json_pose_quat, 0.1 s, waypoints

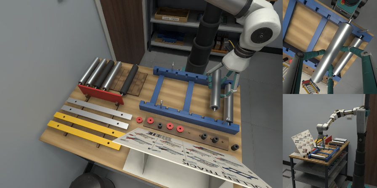R 511 66 130, 0 -9 -100, 1 100 -9, 57, tips 0 -22 201, 37 21 200, -34 22 200. Base. Camera 983 -86 683, -52 -24 -82, -32 95 -7
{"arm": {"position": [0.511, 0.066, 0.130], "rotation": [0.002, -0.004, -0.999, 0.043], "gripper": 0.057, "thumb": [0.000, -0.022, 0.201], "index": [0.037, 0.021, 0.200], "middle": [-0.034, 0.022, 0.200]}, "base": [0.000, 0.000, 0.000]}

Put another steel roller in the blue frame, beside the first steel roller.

{"arm": {"position": [0.508, 0.087, 0.109], "rotation": [-0.001, 0.000, -0.998, 0.059], "gripper": 0.042, "thumb": [0.000, 0.000, 0.195], "index": [0.028, 0.002, 0.197], "middle": [-0.027, 0.005, 0.197]}}
